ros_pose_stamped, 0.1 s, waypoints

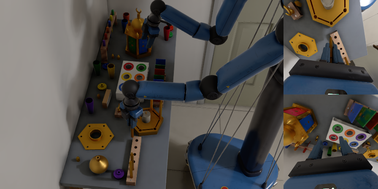R 467 -379 213, 22 -9 -97, -21 97 -14, 54. L 613 93 140, 0 1 -100, -60 80 0, 12. Base. Camera 724 1082 1404, -11 -67 -73, -99 16 0
right_pose: {position: {x: 0.4670, y: -0.3789, z: 0.2128}, orientation: {x: -0.115, y: 0.986, z: -0.060, w: 0.107}}
right_gripper: {position: 0.0542}
left_pose: {position: {x: 0.6127, y: 0.0926, z: 0.1404}, orientation: {x: -0.317, y: 0.949, z: 0.002, w: 0.003}}
left_gripper: {position: 0.0120}
base: {forward: 0.0000, left: 0.0000, turn_left: 0.000}

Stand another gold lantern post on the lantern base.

right_pose: {position: {x: 0.4670, y: -0.3787, z: 0.2129}, orientation: {x: -0.116, y: 0.986, z: -0.060, w: 0.107}}
left_pose: {position: {x: 0.6038, y: 0.0072, z: 0.1476}, orientation: {x: -0.272, y: 0.962, z: 0.001, w: 0.001}}
left_gripper: {position: 0.0000}
base: {forward: 0.0003, left: 0.0006, turn_left: 0.001}
